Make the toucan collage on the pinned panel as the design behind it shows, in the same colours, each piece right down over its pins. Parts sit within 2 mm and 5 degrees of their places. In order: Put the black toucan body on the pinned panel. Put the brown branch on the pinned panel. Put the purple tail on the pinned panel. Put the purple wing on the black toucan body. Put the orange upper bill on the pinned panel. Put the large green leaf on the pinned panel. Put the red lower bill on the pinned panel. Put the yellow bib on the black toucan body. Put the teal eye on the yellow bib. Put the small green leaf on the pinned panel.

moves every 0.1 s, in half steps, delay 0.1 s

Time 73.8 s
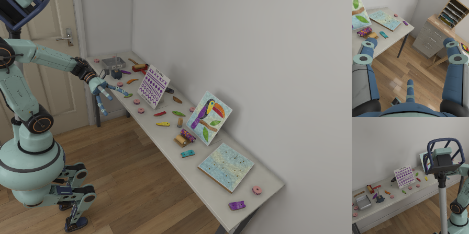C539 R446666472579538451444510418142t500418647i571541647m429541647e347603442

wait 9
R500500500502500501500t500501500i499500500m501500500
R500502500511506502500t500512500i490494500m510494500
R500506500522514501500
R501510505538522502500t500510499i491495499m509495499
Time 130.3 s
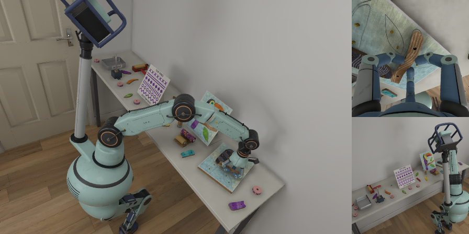C539 R608732435496600500444498417024t500478632i517510632m484509632e528645447

R498506499
R500508500
R500510500
R500510500
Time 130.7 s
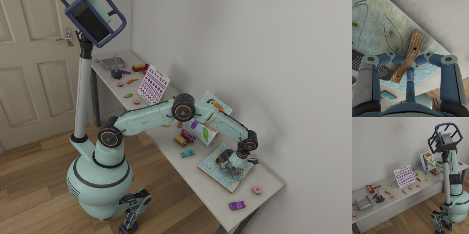C539 R608733435497600500444498417024t500478632i517510632m484509632e528644448

R500510500
R500510500
R500510500
R500508500
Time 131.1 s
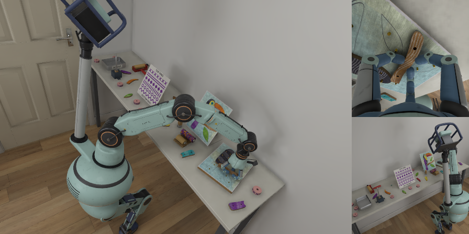C539 R608735435497600500444498417024t500478632i517510632m484509632e528645448

R500506500
R500504500
hold
hold
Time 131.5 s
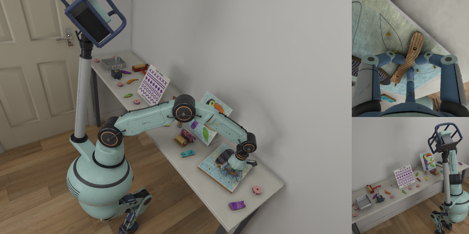C539 R608737435497600500444498417024t500478632i517510632m484509632e529646448

Rt500502499i499498499m500498499
R500500500t500501500i500499500m500499500
R500498500t500498500i502501500m498501500
Rt500496500i504502500m496502500
R500496500t500492501i508504500m492505500
R500492500t500491500i509505500m490505500
R499482497499500497500t500495500m493504501
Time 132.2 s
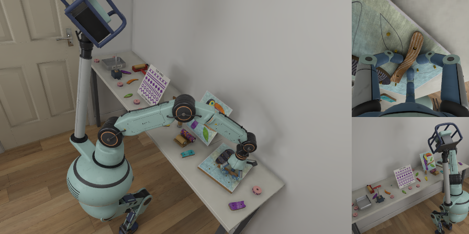C539 R608736435497600500444498417033t500473633i520512632m480511632e528645448

R499468495499500490500
R497450485497496473500
R494438471493492457500
R488450449488490445500
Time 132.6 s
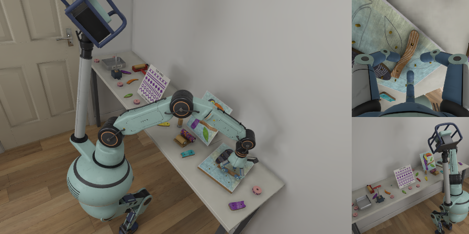C539 R608729433507600499445503417046t500468633i527515632m474515633e523638448

R487468427483486439500
R486484409478484450500
R487494400475484471500i500500501
R493504394479482500500
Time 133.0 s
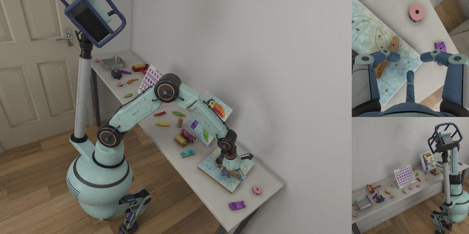C539 R607721418546588491457514411046t500468633i527515632m474515633e507622448

R496510400488482525500
R499526414500484547500
R501540431510486559500
R502548453513490554500
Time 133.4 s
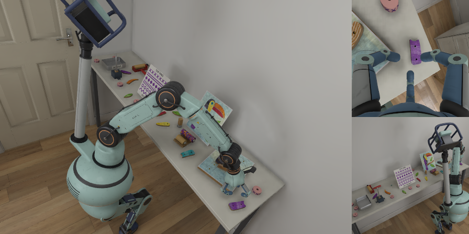C539 R605722399539591488468502405047t500468633i527515633m474515633e513628437

R502546473514494543500
R499534486509496528500
R499522495505498515500
hold
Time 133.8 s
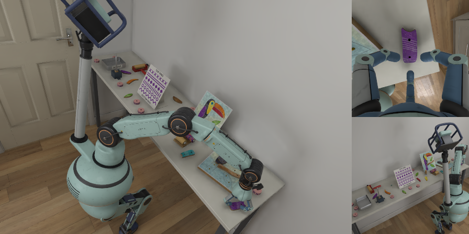C539 R605733389502600499475500403047t500468633i527515633m473515633e527648426

R502502501
hold
hold
R502506501t500499501i501501501m498501501
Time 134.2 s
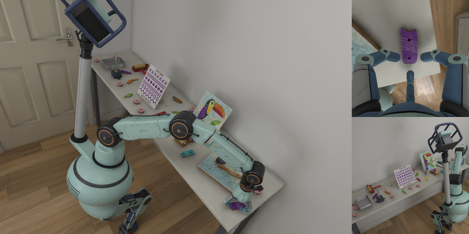C539 R605734389500600500475500403047t500468633i527515633m473515633e528651425

R502512501
R501516503
R501516503
R502516501
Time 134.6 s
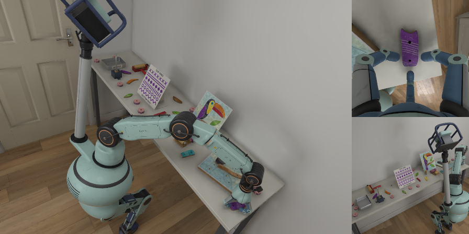C539 R605737390500600500475500403049t500468634i528516634m472516634e528651425

R500518500
R500514500
R500510500
hold
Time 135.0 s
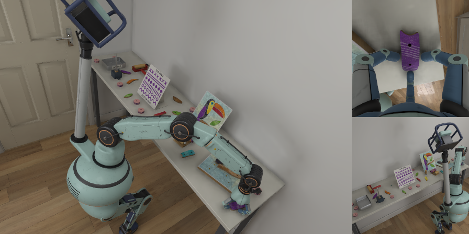C539 R605740390500600500475500403049t500468634i528516634m472516634e529653425

hold
hold
Rt500505499i496498499m504498499
hold
hold
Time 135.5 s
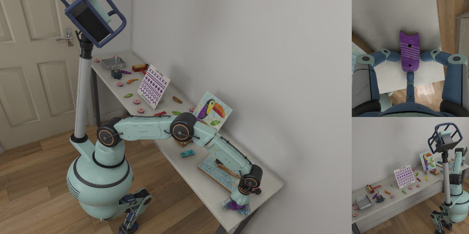C539 R605741390500600500475500403045t500470633i526515634m473515633e529653425

Rt500503499i495497499m505497499
Ri498498500m501500500
Rt500505498i497498498m503498498
Rt500506498i496498497m504498497
Rm504497498
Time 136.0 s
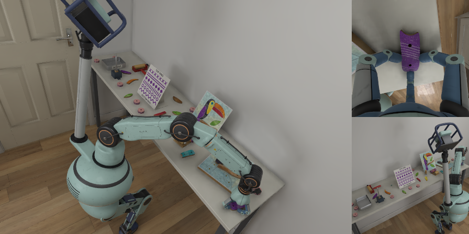C539 R605741390500600500475500403040t500473633i524514633m476514633e529653425

R499492502498500499500i496497498
R498476503497500494500t500504499
R493458512493496480500i495496498m503498499
R484444528486490461500
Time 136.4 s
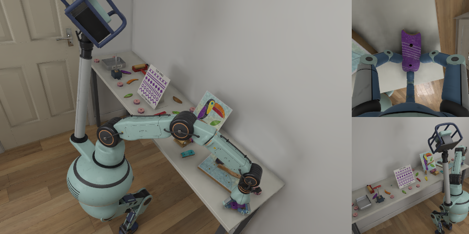C539 R605738390502600499475500403039t500474633i524515633m476514632e528650426

R472444551479486448500t500504498m504498499
R463460571478482443500i495495497m504498498
R454476582479476453500
R447488587483474474500
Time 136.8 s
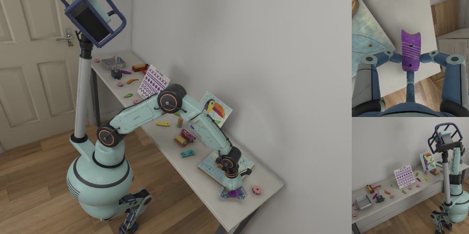C539 R601727401539592489484494401039t500474633i524515633m476514632e510625440

R446496596488470493500
R450500598495468513500
R456502599501470531500
R465504588506474550500
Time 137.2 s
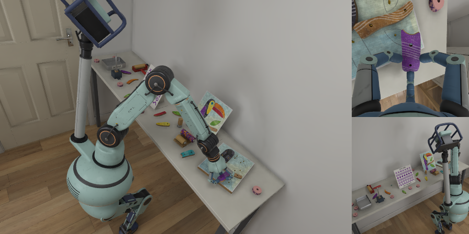C539 R590725421548587490505486401039t500474633i524515633m477514632e497615451

R469508572509480561500
R476514553508488558500
R483518537505492547500
R493520517502496529500t500505497m503499499
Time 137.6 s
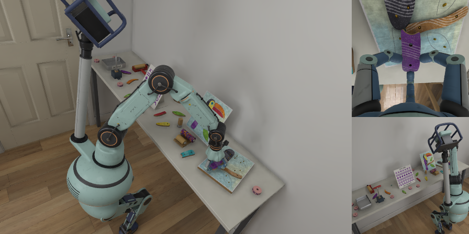C539 R581727438514599499524496403039t500474633i524515633m477514632e502618454

R497518505501498514500
Rt500504498i496496498
Ri497496498m502500500
hold
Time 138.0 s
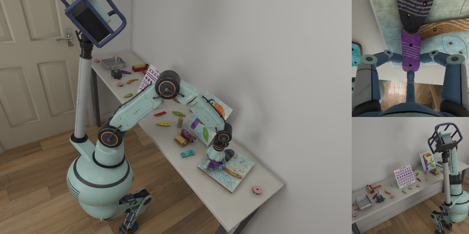C539 R580731440500600500527500404039t500474633i525515633m477514632e507622454

Ri496496498
R501502498
R500504500501500498500
R500506500
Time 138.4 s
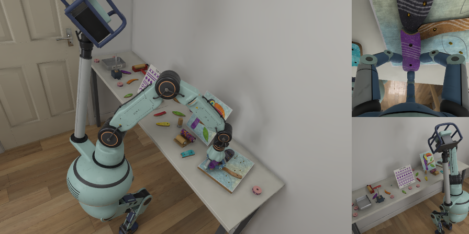C539 R580731440500600500527500404039t500474633i525515633m477515633e507622454

R500508500502498497500
R500508500
R500508500
R499510502
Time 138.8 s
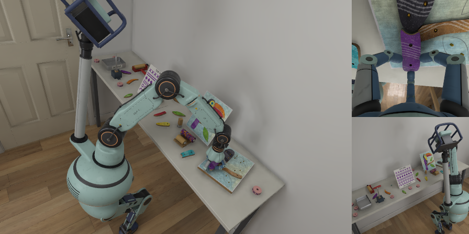C539 R580732440502600501527501404039t500474633i525515633m477515633e507622454

R500510500
R500510500
R500510500
R500508500
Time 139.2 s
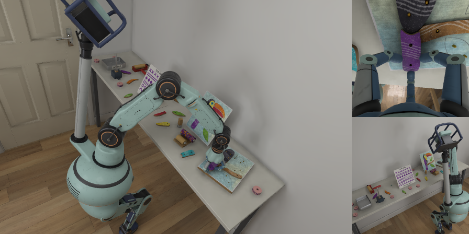C539 R580734440502600501527501404039t500474633i525515633m477515633e508623454

R500508500
R500510500t500504498i495496498m502498499
R501510498i495497498m501498499
R501506498
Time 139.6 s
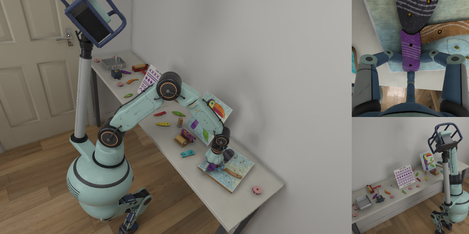C539 R580736440502600501527501404039t500474633i525515633m477515633e509623454

hold
Rm502498499
Ri494496497m503498499
hold
Rt500503499i497498499m502499500
Rt500501500i499500500m500499500
R500500500t500498500i502501500m498501500
R500498500t500496500i504502501m496502500
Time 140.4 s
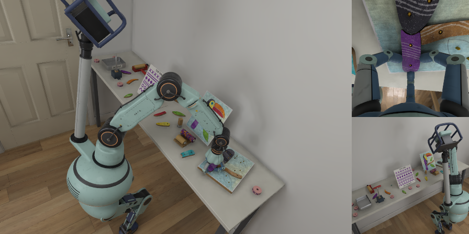C539 R580737440502600502528501404040t500473633i525515633m476515633e509624454

Rt500493502i505503503m495503503
R500496500i503501502m496502502
R500488500
R498478503500500496500
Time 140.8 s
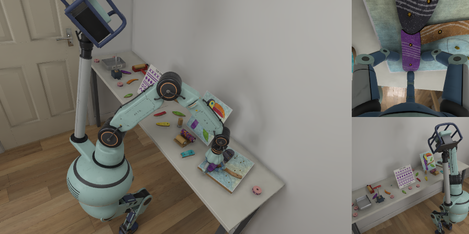C539 R580736440502600501527501404051t500467634i529517635m472517634e509623454

R486468515500498484500
R468462535499496467500
R457462549499492455500
R452470555501490452500
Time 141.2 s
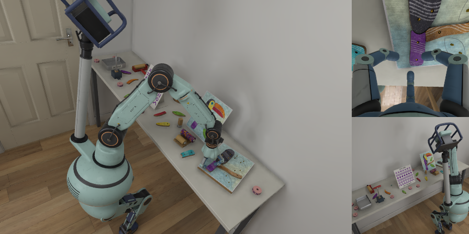C539 R576729445520598501529496405052t500466635i529517635m471517634e499616457

R453478553501490454500
R446480556499486467500
R436476569499482481500
R433474579501478494500
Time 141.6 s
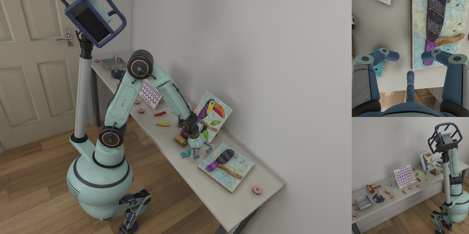C539 R565723458547588505536486408052t500466635i529517635m471517634e477607462

R434474582500476500500
R434476582501474503500
R434476582500474504500
R434474582500474504500
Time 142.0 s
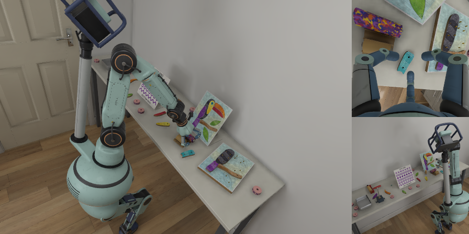C539 R550717476547587513552485416052t500466635i529517635m471517634e459603462

R435474583501474505500
R433474586501474505500
R434476584501474505500
R433476583503476506500
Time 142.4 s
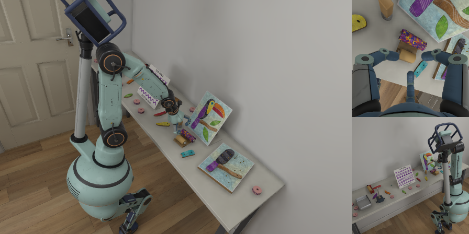C539 R535712494542588521567486427052t500466635i529517635m471517634e447602456

R437478579504480505500
R445480570505484503500
R455484557507488504500
R469488542504492505500
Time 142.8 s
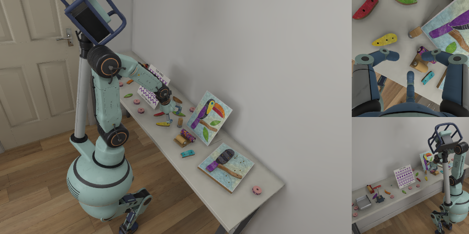C539 R521707510536589529577490437052t500466635i529517635m471517634e443602448

R483494525502496504500
R492498514
R497498505
hold
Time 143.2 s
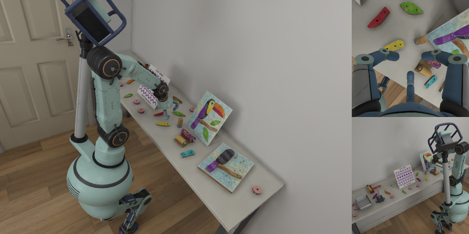C539 R518706515534589532579492439052t500466635i529517635m471517634e444602446

hold
hold
B500501500
B501504500
B502508500
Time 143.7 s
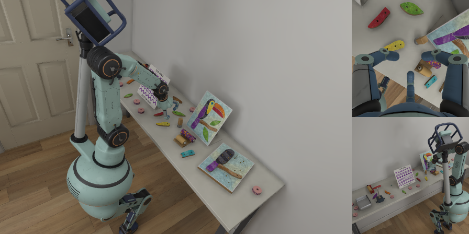C539 R518706515533589532579492439052t500466635i529517635m471517634e444602446

B502512500
B502515501
B503519501
B504522500
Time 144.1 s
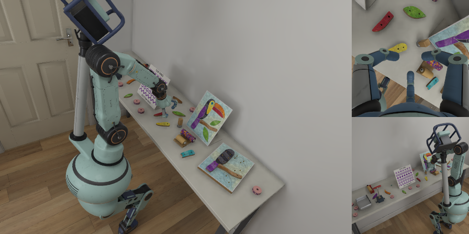C539 R515706519533589532579492439052t500466635i529517635m471517634e441602450

B505525500
B505528501
B505530501
B506532501
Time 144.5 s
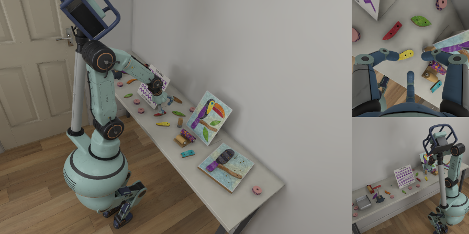C539 R508706528533589532579492439052t500466635i529517635m471517634e435602458

B506533501
B506536501
B506537501
B507538501
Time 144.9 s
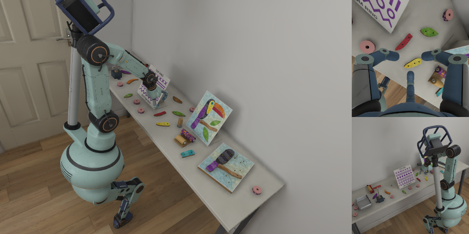C539 R500706538533589532579492439052t500466635i529517635m471517634e426602470

B507538501
B507538500
B507538501
B507537501
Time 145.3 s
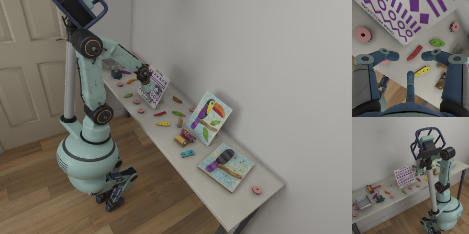C539 R489706554533589532579492439052t500466635i529517635m471517634e415602484

B507537501
B506535501
B505533501
B505532501
